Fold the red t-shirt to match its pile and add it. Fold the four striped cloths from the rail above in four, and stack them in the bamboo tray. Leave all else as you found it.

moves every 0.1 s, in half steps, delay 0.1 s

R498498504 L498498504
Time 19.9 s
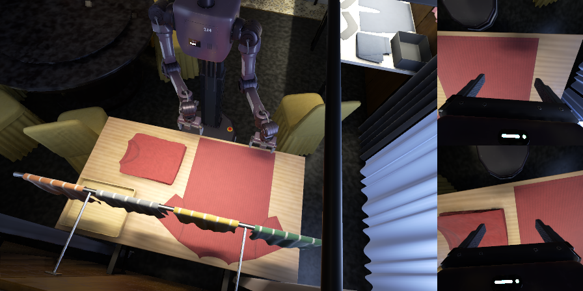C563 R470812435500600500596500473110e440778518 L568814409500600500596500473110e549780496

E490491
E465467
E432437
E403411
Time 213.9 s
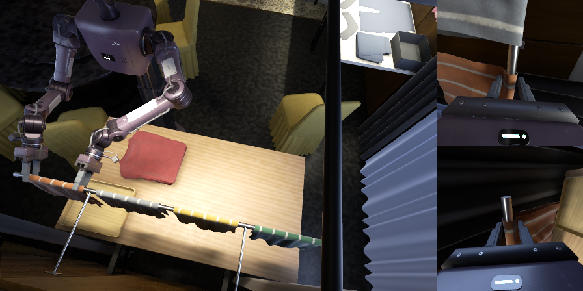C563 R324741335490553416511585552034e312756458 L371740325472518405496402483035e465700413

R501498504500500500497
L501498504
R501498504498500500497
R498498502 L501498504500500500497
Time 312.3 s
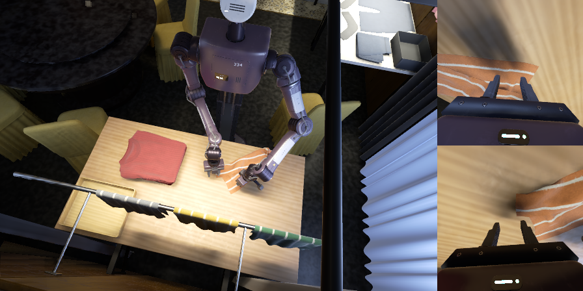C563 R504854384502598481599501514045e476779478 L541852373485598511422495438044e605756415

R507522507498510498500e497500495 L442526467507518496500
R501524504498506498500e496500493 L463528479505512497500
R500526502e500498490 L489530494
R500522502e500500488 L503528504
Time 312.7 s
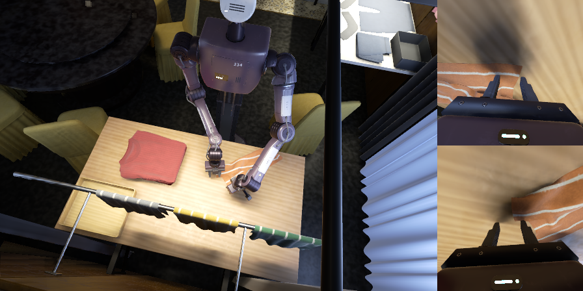C563 R505860385502598480600500507045e477779478 L531859367489598518415500447044e582755405

R503516504e498500490 L503520504
R501512504e496500491 L502514502
R498508500e494500489 L498510502
L498504502
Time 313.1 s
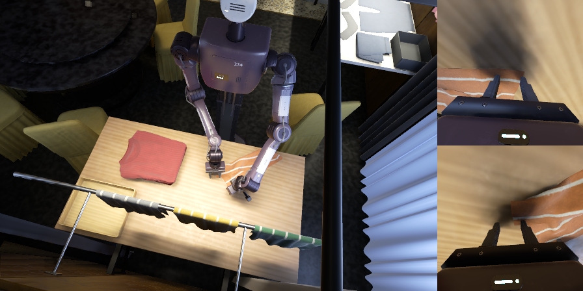C563 R505863385502598479600500507045e476779476 L532863367489598518415500447044e577756406

R496502503
hold
hold
R492502502 L499502504500500500491
R486502501 L501502504500500500490
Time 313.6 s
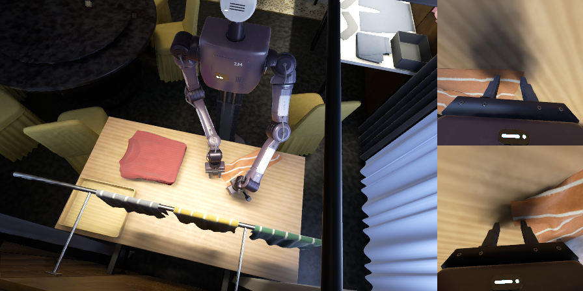C563 R505863385502598479600499507045e475779476 L532863367489598518415500447044e577756406

R482502502 L501502504500500500490
R480502504
R480502504 L501502506500498500490
R482500502 L503502505500498500490
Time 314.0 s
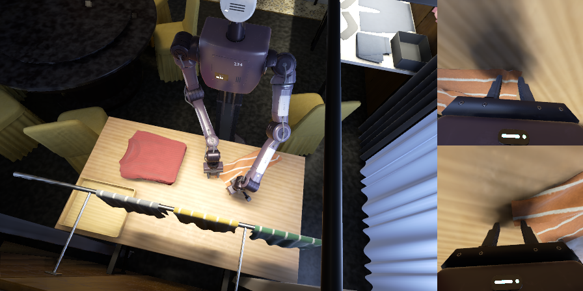C563 R502863385502598479600499507046e474779477 L532863367489598518415500447034e577756406

R482500502 L503502505500500500490
R484500501 L504502507
R484500501
R484500501 L503502505500500500490
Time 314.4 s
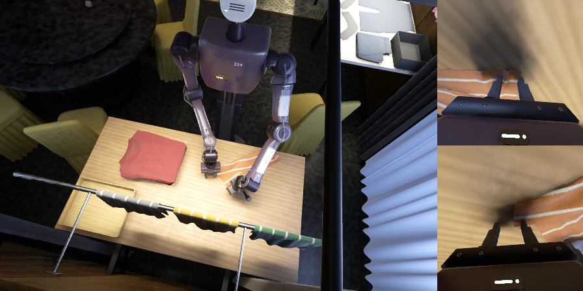C563 R499863384502598479600499507046e473779477 L532863367489598518415500447026e578756406

R484500501 L503502505500500500490
R484500501 L504502507500500498492
R490500500 L506502507500500498493
hold
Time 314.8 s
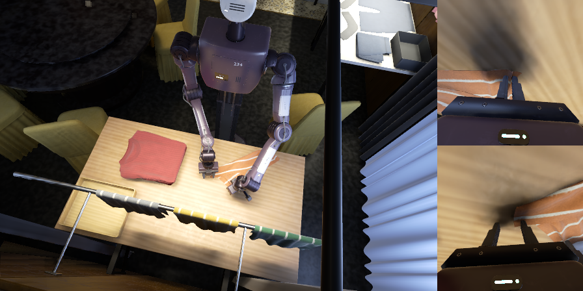C563 R496863384502598479600499507046e472779478 L533863368489598517415500447007e579756406

R498500500 L503502505500500500495
hold
hold
L509498516
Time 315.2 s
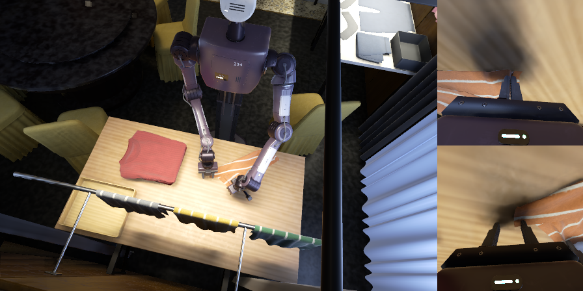C563 R495863384502598479600499507046e472779478 L533863368489598517415500447002e579756406

L519494525
L522488526
L520486527
L520488527
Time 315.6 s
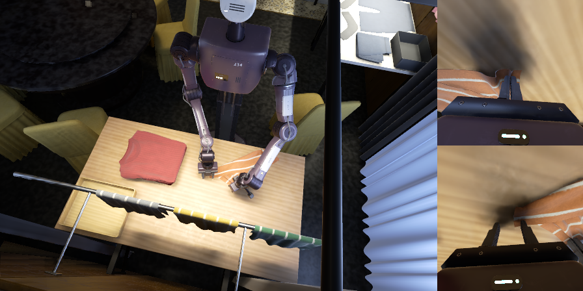C563 R495863384502598480600499507045e472779478 L536862372489598517415500447002e587758408

L520488527
L520488527
L517488523
L509492514
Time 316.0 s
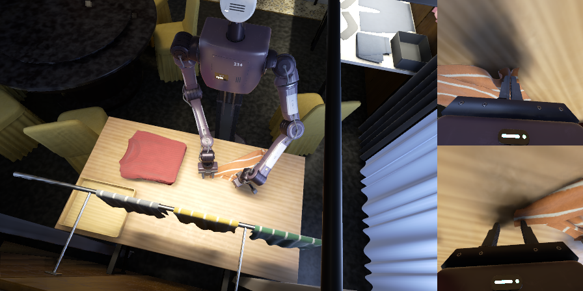C563 R495863384502598479600500507045e472779478 L541860377489598517415500447002e595758412

hold
hold
L498498502
hold
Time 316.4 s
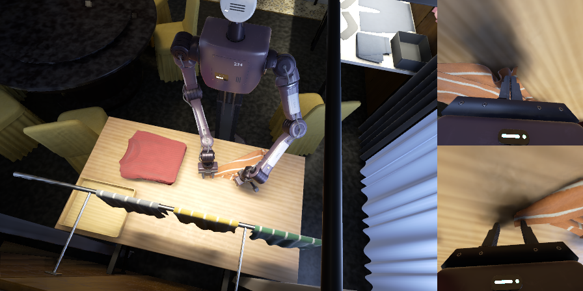C563 R495863384502598479600500507045e472779478 L542859378489598517415500447002e598758413

R498500502500502502500
R499492504502506502500
R504486507504508499500
R515486505506514499500
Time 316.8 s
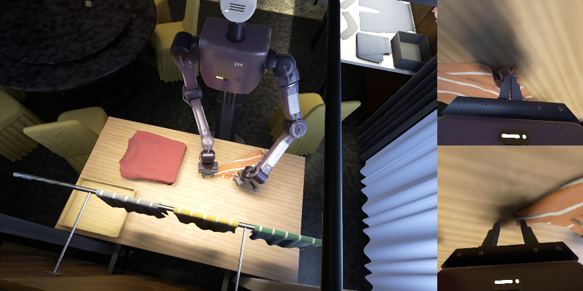C563 R495862385501598481600500504045e472779478 L542859379489598517415500447002e598758413

R527490505506520501500
R533498503506520501500
R531504504504516501500
R519508502502510500500e504496481
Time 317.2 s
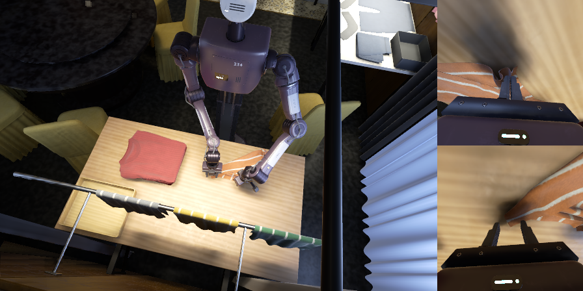C563 R501862385499599486600500491045e475779475 L542859379489598517415500447002e598758413

R507510503e495498487
R498510502
R498506500
R498504502
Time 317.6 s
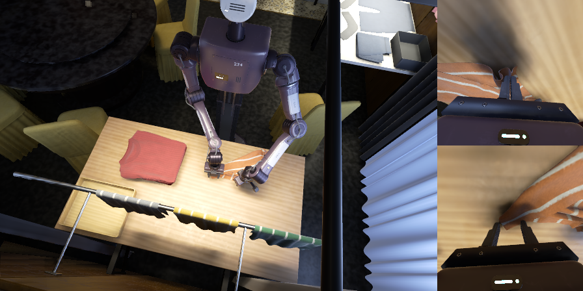C563 R503863385499599486599500488045e475778472 L542859379489598517415500447002e598758413

hold
hold
hold
R498504502500500502493
hold
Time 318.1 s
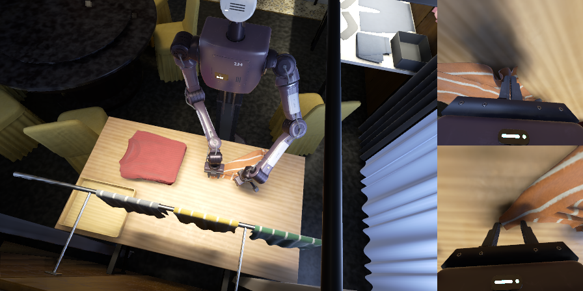C563 R503864385499599486599499488045e476778472 L542859379489598517415500447002e598758413

hold
R496504503500500500500
hold
hold
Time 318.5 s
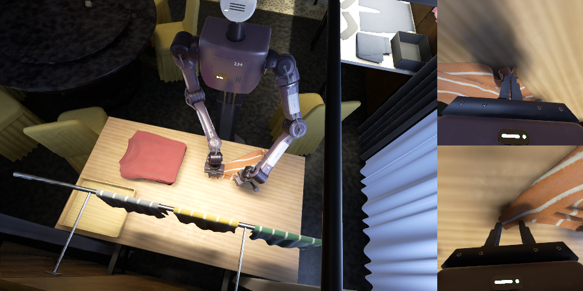C563 R504863385499599486599500488038e476778472 L542859379489598517415500447002e598758413

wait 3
R497504505500500502497
R497504505500500502490
R495504505500500500490
R495504505500500500490
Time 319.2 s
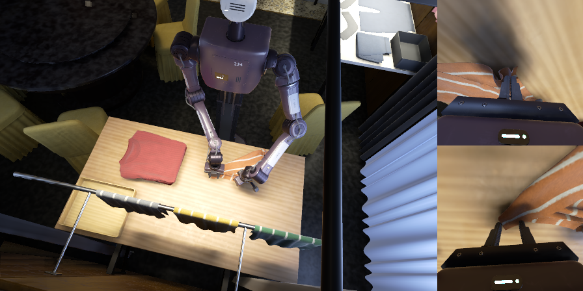C563 R504863385499599486599500488038e476778472 L542859379489598517415500447002e598758413

R497504505500500502509
hold
hold
hold
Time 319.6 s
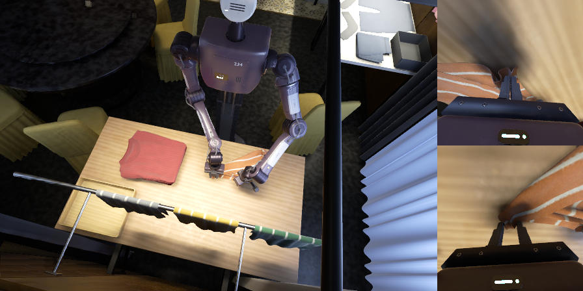C563 R504863385499599486599500488030e476778472 L542859379489598517415500447002e598758413

hold
R497504505500500500492
R499504504
hold
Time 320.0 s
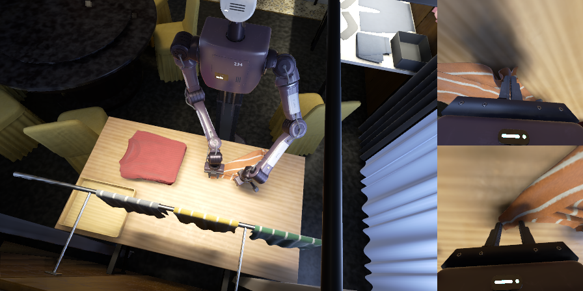C563 R503863385499599486599499488037e476778472 L542859379489598517415500447002e598758413

hold
hold
hold
R496504503500500502495
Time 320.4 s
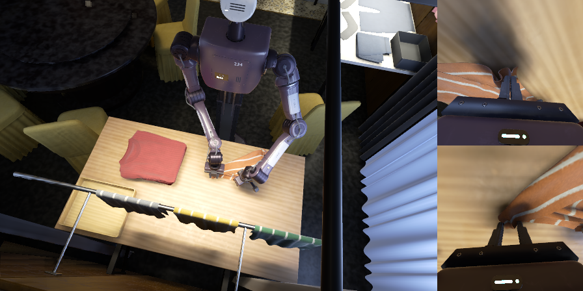C563 R504863385499599486599499488029e476778472 L542859379489598517415500447002e598758413

hold
hold
hold
R496504503500500500493
hold
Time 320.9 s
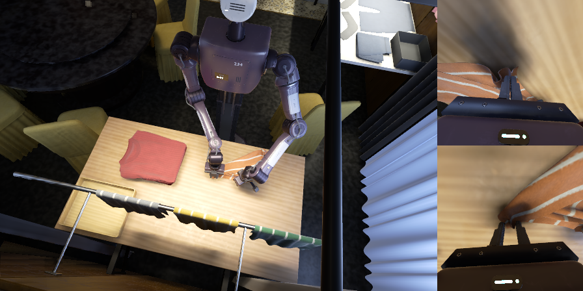C563 R504863385499599486599500488025e476778472 L542859379489598517415500447002e598758413

R497504505
hold
R497504505500500502494
hold
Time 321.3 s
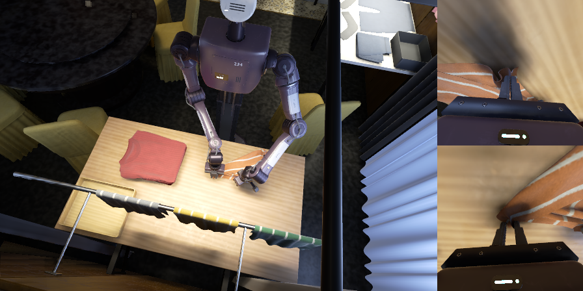C563 R504863385499599486599499488012e476778472 L542859379489598517415500447002e598758413

hold
R497504505
R497504505500500500494
R497504505500500500494
hold
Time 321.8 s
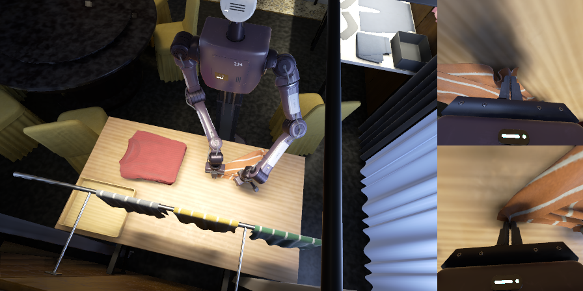C563 R505863385499599486599500488003e476778472 L542859379489598517415500447002e598758413

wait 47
R497504505
hold
R499504504
hold
hold
hold
R497492505496486503500 L503488504496496501500
R497482507491472504500e469508517 L507478503491492504500
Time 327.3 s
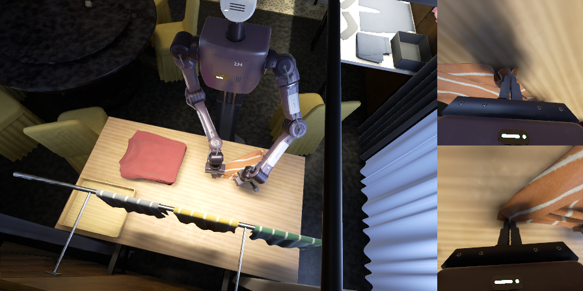C563 R505863385498599486599500489003e476778472 L542859379489598517415500447002e598758413

R500472508489468504500 L507470505487492505500
R500468508489470506500 L506468507487492505500
R499466506489470506500 L503468505489492504500
R496466503491470506500 L504468501489492504500
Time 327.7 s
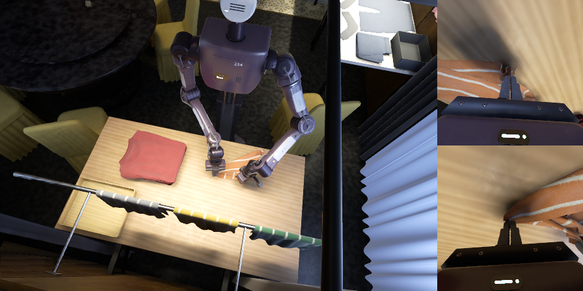C563 R505857386498597477599505513003e469779476 L544852379485599507419492442002e608756417

R496466501491470506500 L504466499488492502500
R496464503489470506500 L504466501489492504500
R497464505489470508500 L502466502487492505500
R496462503490470510500 L503464504489492504500
